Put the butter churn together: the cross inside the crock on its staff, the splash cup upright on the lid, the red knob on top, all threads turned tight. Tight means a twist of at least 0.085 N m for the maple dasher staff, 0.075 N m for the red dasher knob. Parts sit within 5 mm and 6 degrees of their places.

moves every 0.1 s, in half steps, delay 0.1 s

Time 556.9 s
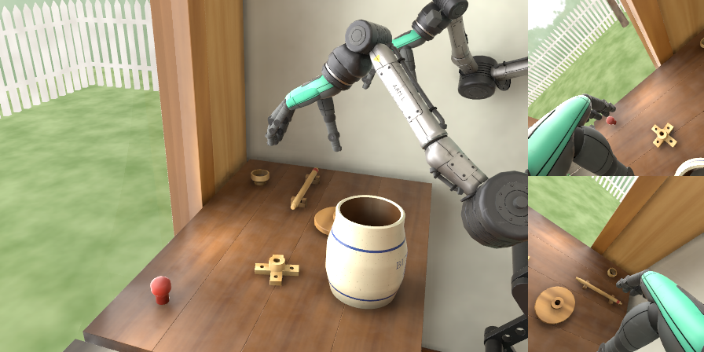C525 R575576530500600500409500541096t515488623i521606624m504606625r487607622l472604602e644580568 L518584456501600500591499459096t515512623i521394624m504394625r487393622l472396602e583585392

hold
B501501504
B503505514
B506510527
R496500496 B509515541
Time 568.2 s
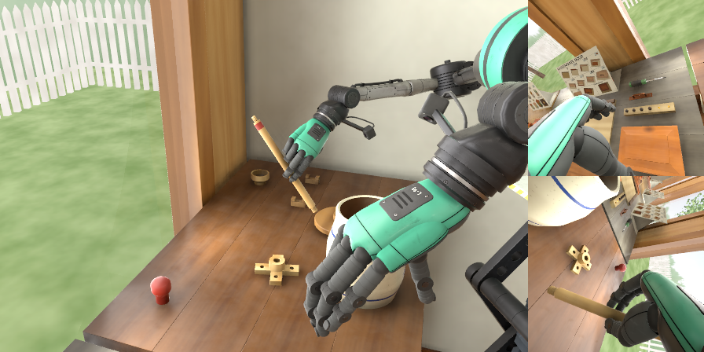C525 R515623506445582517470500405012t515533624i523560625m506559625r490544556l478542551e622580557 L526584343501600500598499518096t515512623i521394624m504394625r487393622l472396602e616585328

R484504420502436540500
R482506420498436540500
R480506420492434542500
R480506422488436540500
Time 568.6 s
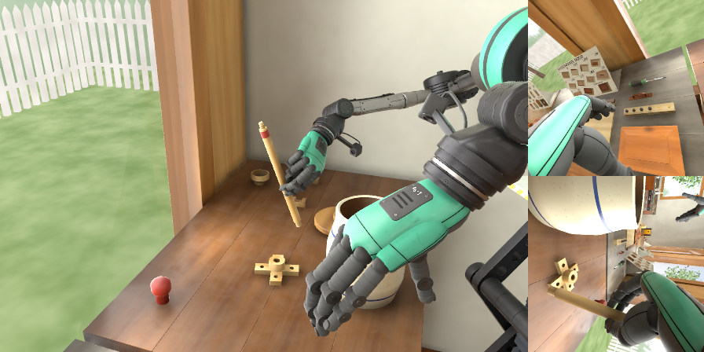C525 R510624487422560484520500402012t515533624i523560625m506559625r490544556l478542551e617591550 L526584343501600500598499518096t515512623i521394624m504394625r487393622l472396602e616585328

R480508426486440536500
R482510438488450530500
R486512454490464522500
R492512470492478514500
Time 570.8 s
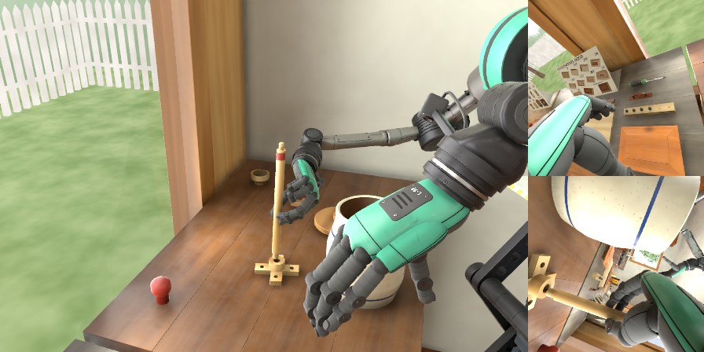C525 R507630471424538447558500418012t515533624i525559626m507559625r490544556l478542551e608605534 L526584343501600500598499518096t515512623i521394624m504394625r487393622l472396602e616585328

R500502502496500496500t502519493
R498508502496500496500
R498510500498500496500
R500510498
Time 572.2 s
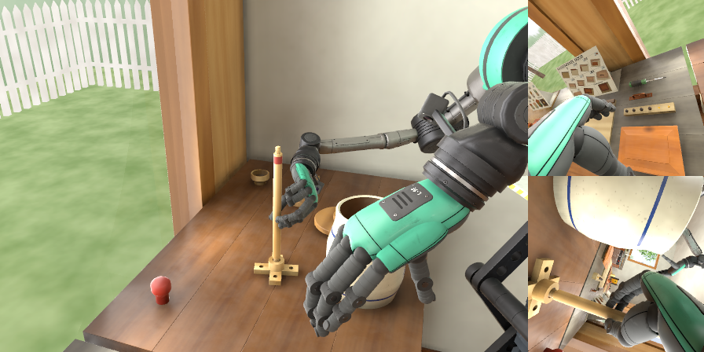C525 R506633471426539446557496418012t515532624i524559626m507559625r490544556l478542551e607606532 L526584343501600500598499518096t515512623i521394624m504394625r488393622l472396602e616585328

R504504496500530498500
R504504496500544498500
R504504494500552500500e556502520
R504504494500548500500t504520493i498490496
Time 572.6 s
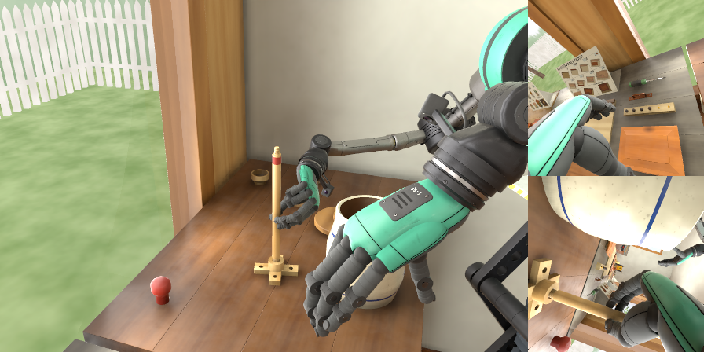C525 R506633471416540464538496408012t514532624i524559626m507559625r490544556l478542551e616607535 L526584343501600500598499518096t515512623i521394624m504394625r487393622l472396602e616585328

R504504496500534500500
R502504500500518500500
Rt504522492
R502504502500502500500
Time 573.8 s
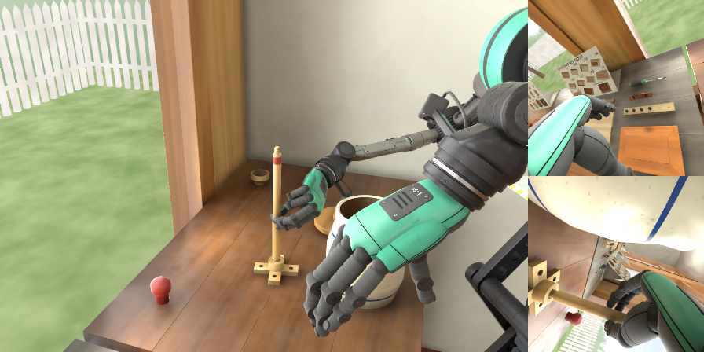C525 R506634471410539481519496402016t514530624i524561625m506561625r490544556l478542551e619607537 L526584343501600500598499518096t515512623i521394624m504394625r487393622l472396602e616585328

R500488500t501490500i500511500m500511500r500499502
R500478500t500486500i500515500m500515500r500498506l500499504
R500458500500498500500t500484500i499516500m500517500r500499504
R502438502500494500500t500489500r500498506l501499506
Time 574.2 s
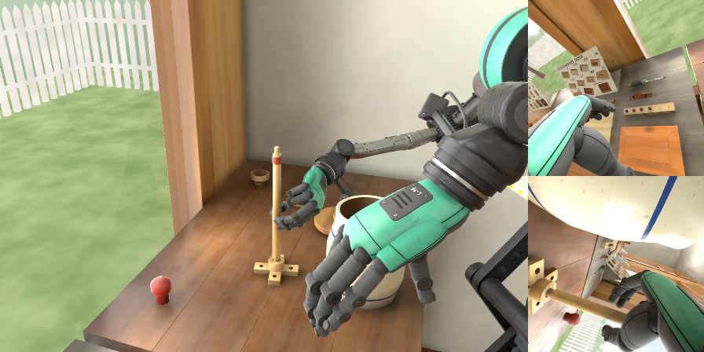C525 R506631471410539480520496402038t515520624i524573626m506573625r490542558l478540553e619606538 L526584343501600500598499518096t515512623i521394624m504394625r487393622l472396602e616585328

R504416504500484500500r500499505
R506400506500472500500i500502500l501499504
R504390506500464500500
R504388508500462498500e450460518
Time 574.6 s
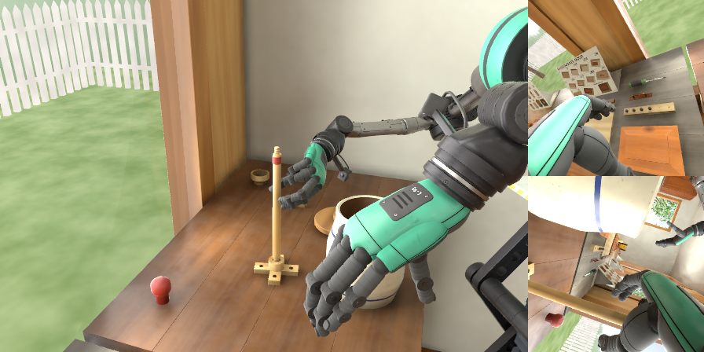C525 R507616471413539471530496405060t515509624i523584625m506584625r490540565l479539559e616600542 L526584343501600500598499518096t515512623i521394624m504394625r487393622l472396602e616585328

R504384506502468494500r500500501
R504380504506476488500
R502376500514494476500
R500374496520512464500
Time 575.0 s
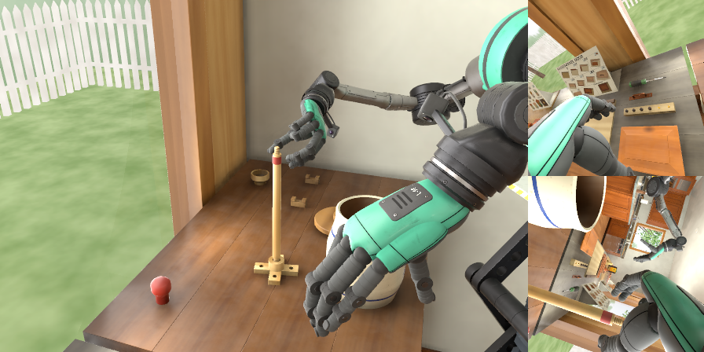C525 R509590471424545453551496414060t515509624i524584626m506585625r490540566l479539560e602587547 L526584343501600500598499518096t515512623i521394624m504394625r487393622l472396602e616585328

R498372494524526454500e416428489
R494374494524536448500e398446453
R488394494522540446500e396446437
R484424492518540444500
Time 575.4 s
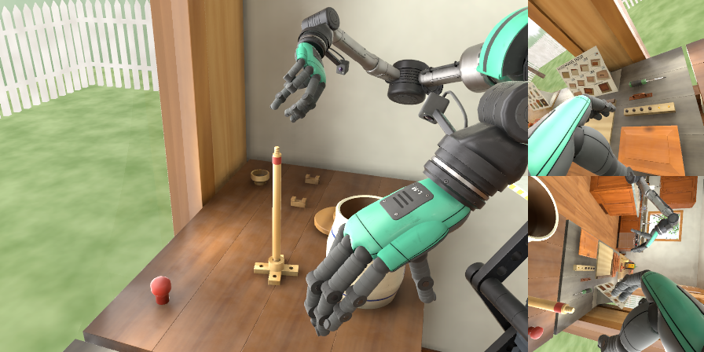C525 R508566471437574476532496405060t515509624i524584626m506585625r490540566l479539560e582574540 L526583343501600500598499518096t515512623i521394624m504394625r487393622l472396602e616585328

R484484494514540442500e440448454
R486540494510540440500e466472468
R488586498506540442500
R490602500504536446500
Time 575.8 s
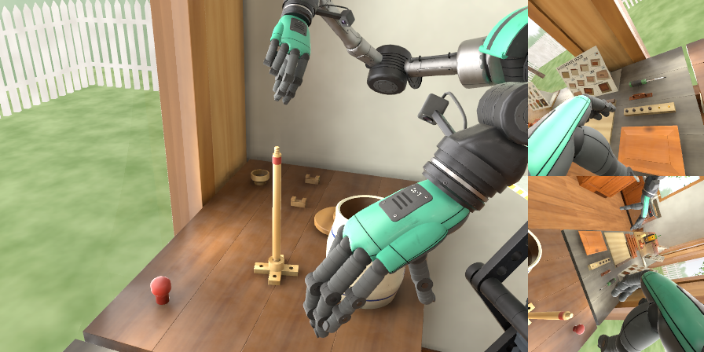C525 R506564470465594495507498400060t515509624i524584626m506585625r490540566l479539560e574567533 L526584343501600500598499518096t515512623i521394624m504394625r487393622l472396602e616585328

R492598500500530456500
R494582498498522468500
R498554498498512482500
R500528500
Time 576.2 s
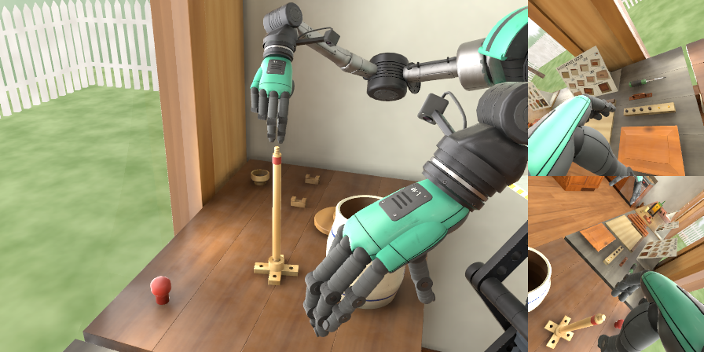C525 R506586470499600500484500401060t515509624i524584626m506585625r490540566l479539560e574573530 L526584343501600500598499518096t515512623i521394624m504394625r488393622l472396602e616585328

R500508502
R500502500500500500500
hold
hold
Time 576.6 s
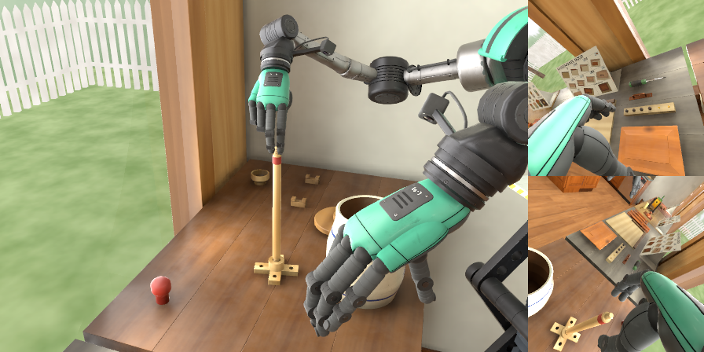C525 R506588470500600500483500401060t515509624i524584626m506585625r490540566l479539560e574573530 L526584343501600500598499518096t515512623i521394624m504394625r487393622l472396602e616585328

R500506500t500503500i500498500m500497500
R500516500t500509500i500492500m500492500
R500530500t500512500i500488500m500488500
R500538498t500511500i500488500m500488500
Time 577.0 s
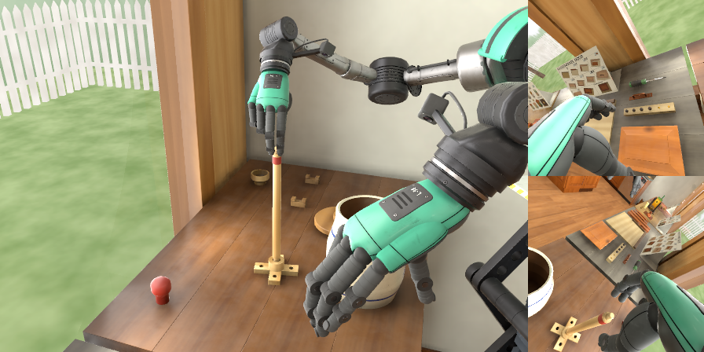C525 R506589470500600500483500401054t515512624i524581626m506581625r490540566l479539560e574574530 L526584343501600500598499518096t515512623i521394624m504394625r487393622l472396602e616585328

R500540498t500510500i500487500m500488500
R500536500t500510500i500487500m500488500
R500526500t500510500i500494500m500489500
R500516500t500509500i500494500m500495500
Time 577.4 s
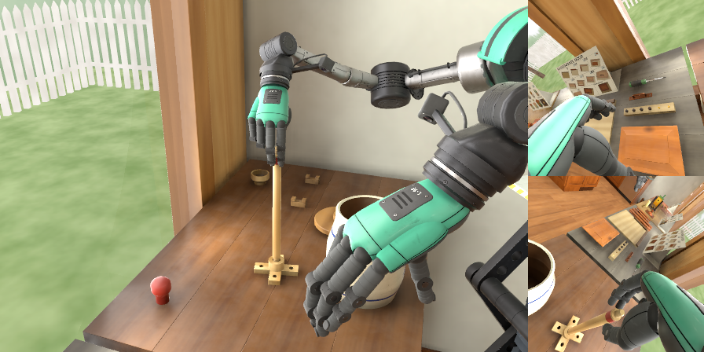C525 R506597470500600500483500401023t515526625i524564626m506565625r490540566l479539560e576577531 L526584343501600500598499518096t515512623i521394624m504394625r487393622l472396602e616585328

R500508500t500504500m500497500
Rt501506498i499496498m500496498r500500499
Rt502520492i498490496m499488495r500500497l500500498
Rt503529487i498487494m499484492l501500497
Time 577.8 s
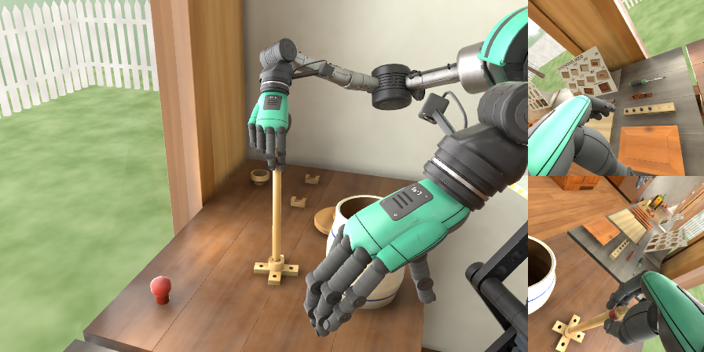C525 R506599470500600500483500401012t515532625i523558625m506560626r490540566l479539560e576577531 L526584343501600500598499518096t515512623i521394624m504394625r487393622l472396602e616585328

Rt502523490i498490496m499487494r500500497
Rt501516494i499494498m499490495r500500497l501501497
Ri499495498
Rt500515495r500500497l500500498
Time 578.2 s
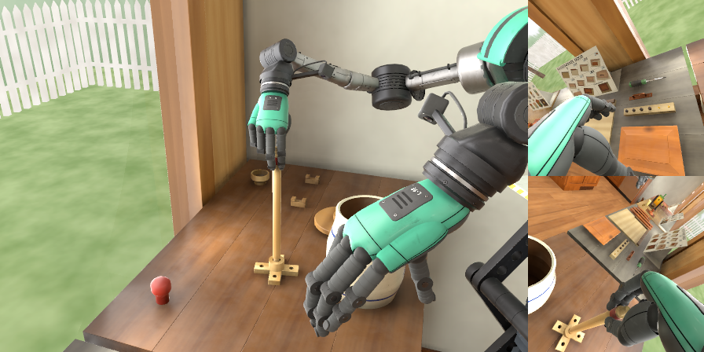C525 R506600470500600500483500401009t516534624i523557624m505559625r491540562l479540556e576578531 L526584343501600500598499518096t515512623i521394624m504394625r487393622l472396602e616585328

Rt500514495m500491496l500500498
R500500500500502500500i499495498r499500497l500500498
R500502500500506500500l500501498
R500502500502528500500t500515495r500501498l500501498
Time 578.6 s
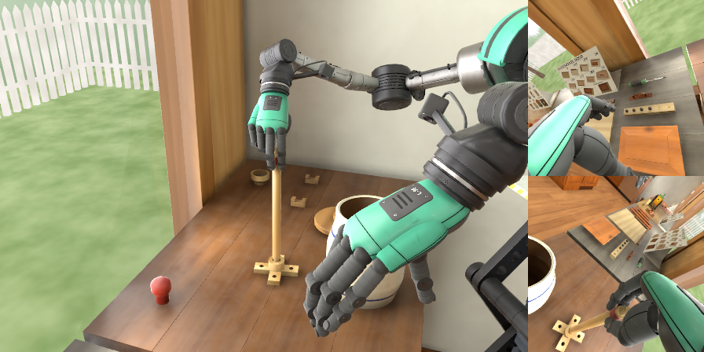C525 R506600470500600500482500402009t516534624i524556624m505559625r490540558l479540553e576578531 L526584343501600500598499518096t515512623i521394624m504394625r487393622l472396602e616585328

R500504500502554500500t500517494m500490496
R500504502502584500500t501520493i498493498m500488495r500501499l500501499
R500504502500606500500t501523491i498492497m500487494r499501499
R502506500500620502500t502525489i498490496m500486493
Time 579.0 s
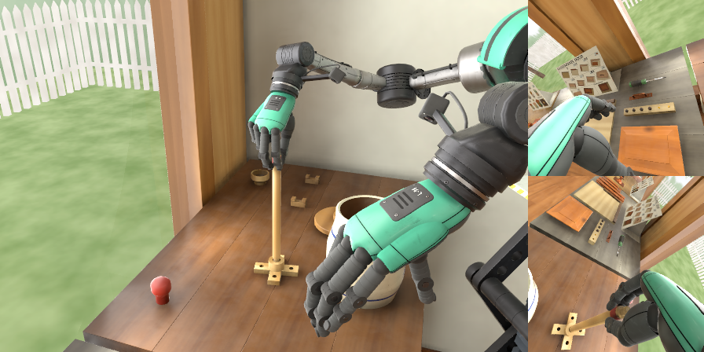C525 R505600470500600501442501418009t515534623i523556624m505559625r490541557l478541551e581578536 L526584343501600500598499518096t515512623i521394624m504394625r487393622l472396602e616585328

R500506498500622502500t502524490i498491496r500502499
R500504500500624500500
R498504500502624500500t501523491
R498504500502624500500
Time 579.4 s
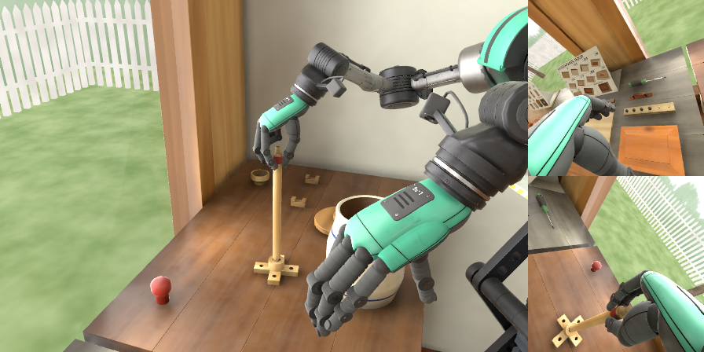C525 R506600470500600499401500489008t515534623i523556624m506559625r490543556l478541551e582579537 L526584343501600500598499518096t515512623i521394624m504394625r487393622l472396602e616585328

R498504498502618500500t501522491i499492497e447514416
R500504498502598500500t502521492i499493498m500487494
R502504498504576500500e458464458
R502504498502562500500t501520492e458410490
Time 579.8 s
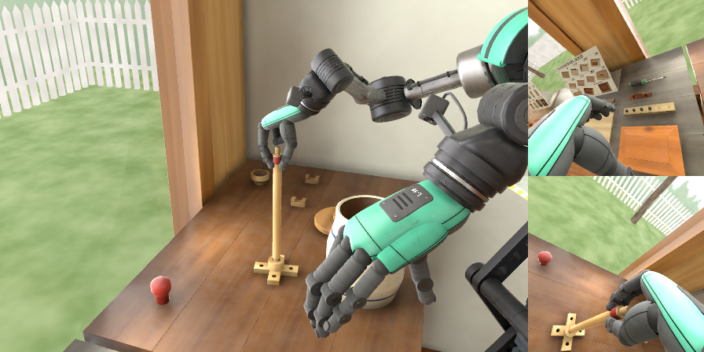C525 R505600470500600499420500559008t515534623i523556624m506559625r490543556l478541551e573582522 L526584343501600500598499518096t515512623i521394624m504394625r487393622l472396602e616585328

R500504504502560498500t501519493i499494497m499487494e458378498
R500504506502568498500t501518493m499488494e462370482
R500504504500580498500i499495498e464378456
R500504504500592500500t501519493i499494498m500487494e470394436
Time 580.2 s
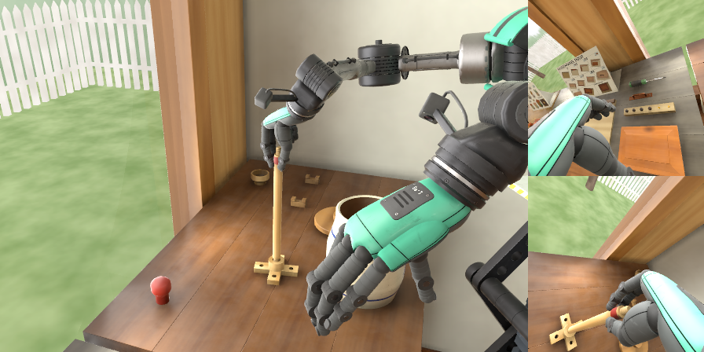C525 R505600470499600500461500592008t514535623i524556624m505559625r490543556l478541551e563555517 L526584343501600500598499518096t515512623i521394624m504394625r487393622l472396602e616585328

R500504502500604500500t502522491i498492497m500486493e478414422
R500502502500610498500t502524490m500485493e481432410
R498502502500598498500i498492497e490454420
R498502500500574500500e494476440
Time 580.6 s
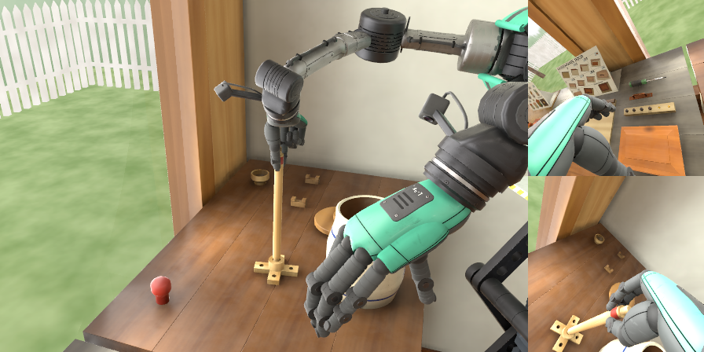C525 R505600470500600500532500595008t514535623i523556624m506560625r490543556l478541551e559541501 L526584343501600500598499518096t515512623i521394624m504394625r487393622l472396602e616585328

R500500498500540500500
hold
Rt502518493i499494498m500487494
Rt501514496i499497499m500489495
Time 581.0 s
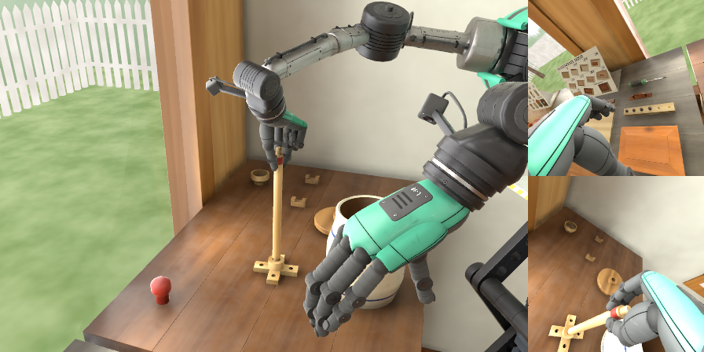C525 R505600470500600500548500588009t515534623i524556624m507560625r490543556l478541551e559540497 L526584343501600500598499518096t515512623i521394624m504394625r487393622l472396602e616585328

R500502500t501513496
Rt501513496m499490496
Rt500507498i500499499m499495498
R500500500500498500500t500501500i501500500m501500500e500492500
Rt500499500i500501500m501501500e502490500
R500498500500496500500t500499500i500502500m500502500
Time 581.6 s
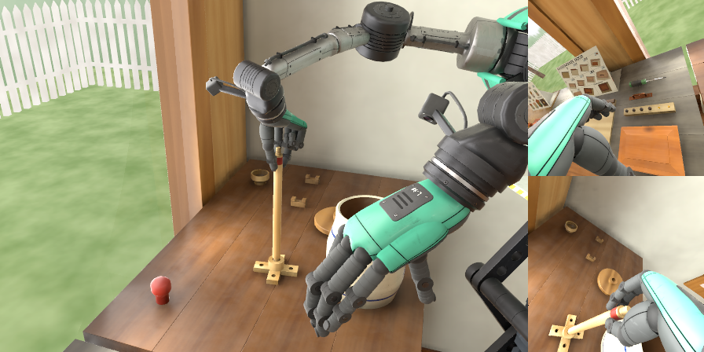C525 R505600470500600500547500588011t514533624i524557624m506560625r490543556l478541551e559539497 L526584343501600500598499518096t515512623i521394624m504394625r487393622l472396602e616585328

R502498500500482500500t500498500i500502500m500502500
R500498502500460500500t500497499i500504500m500503499
R500500502500430500500t500492500i500509501m500507500r500499502l500499503
R500500502500402500500i500509501r500498506e518466560
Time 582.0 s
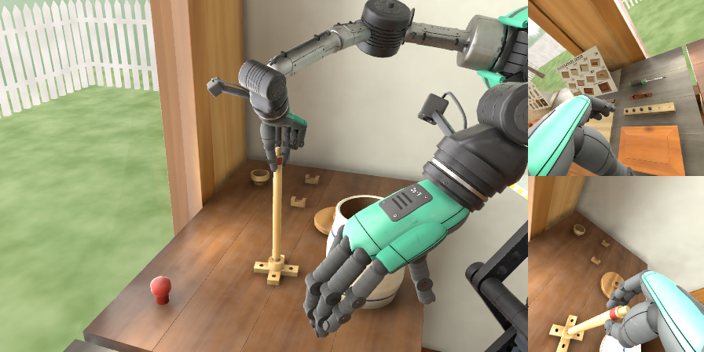C525 R505600470500600500535500594016t515530624i524560624m507563625r490543556l478541551e560537499 L526584343501600500598499518096t515512623i521394624m504394625r487393622l472396602e616585328

R502498502500386500500t500496501i500507501r500499504l501498504
R502500502500380498500r500497504l501499504e532466582
R502498500500380498500r500498504l500499504
R502500500500378498500l500500504
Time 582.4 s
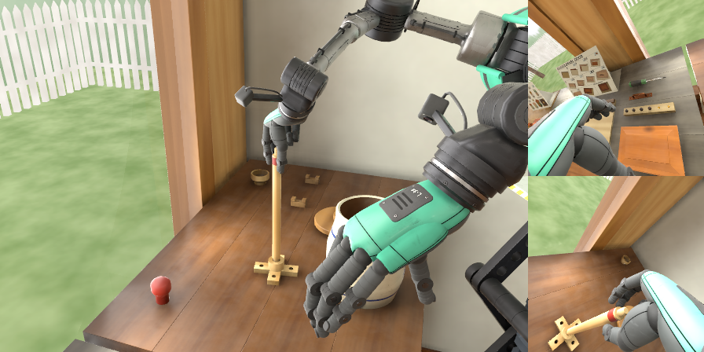C525 R505600470500600500452500588031t514524624i524569625m507569625r490540562l479539557e566530517 L526583343501600500598499518096t515512623i521394624m504394625r487393622l472396602e616585328

R502500500498378500500l500500502e553504600
R502502500498378500500r500501502
R502500500498382498500
R500500502498386498500e552528572
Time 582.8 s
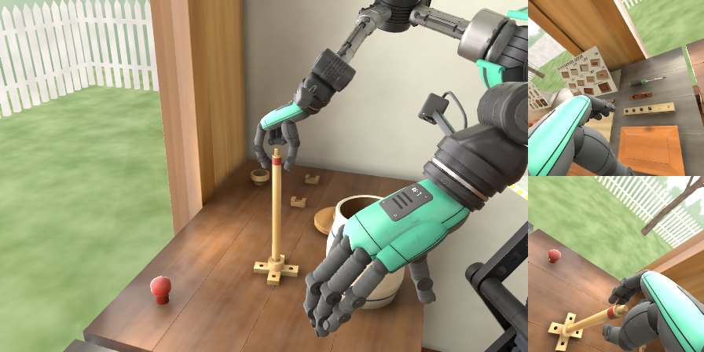C525 R505600470500600501405500531031t514524625i524569625m507569625r490540565l478539559e574531532 L526584343501600500598499518096t515512623i521394624m504394625r487393622l472396602e616585328

R498500502498394500500
R498500500496404500500
R498500500496414498500
R498500502498416498500
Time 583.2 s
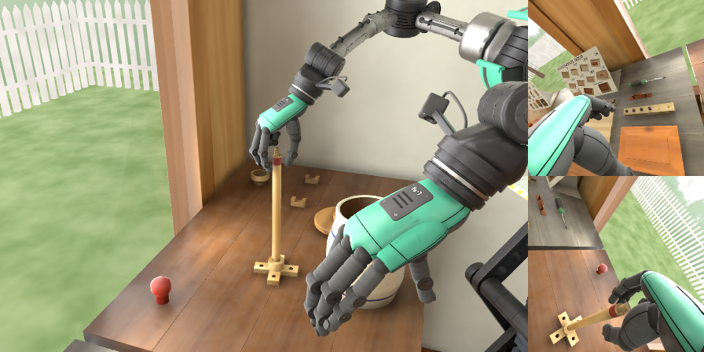C525 R506600470500600501413500451031t514524625i524569625m507569625r490540566l478539559e583537544 L526584343501600500598499518096t515512623i521394624m504394625r487393622l472396602e616585328

R498498500498416500500e488538498
R498498500498414498500e480552490 Le500498500
R498500502498406498500e464558472
R498502502498394498500
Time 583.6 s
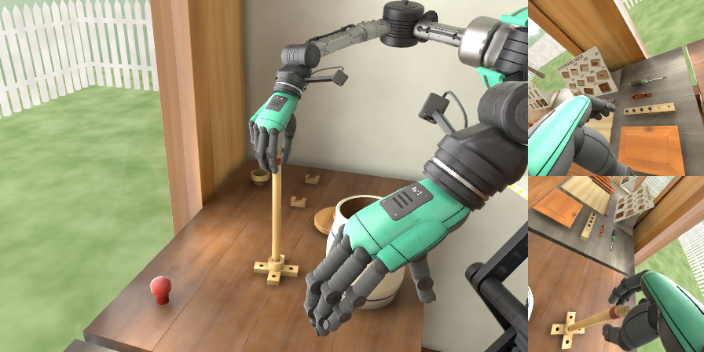C525 R505600470499600502456501410031t514524625i524569625m507569625r490540566l478539559e579546542 L526583343501600500598499518096t515512623i521394624m504394625r487393622l472396602e616585328

R500500500498384498500
R500496498498380498500e431510406
R500498498500378496500
R500498498500378498500e433494366
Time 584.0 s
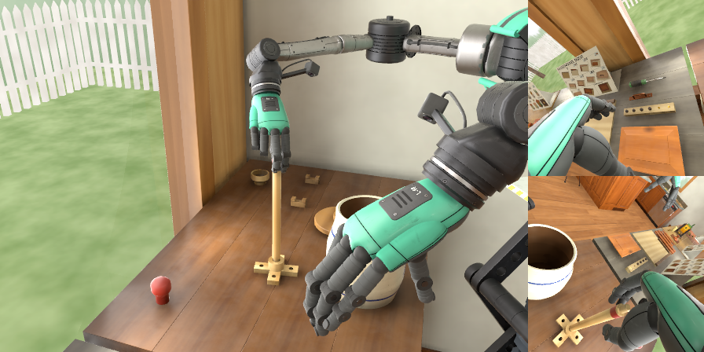C525 R505600471499600500534501406031t514524625i524569625m507569625r490540566l478539559e566550525 L526583343501600500598499518096t515512623i521394624m504394625r487393622l472396602e616585328

R502500496500394498500
R500496498502422498500
R502498500504442498500
R502498502504450500500
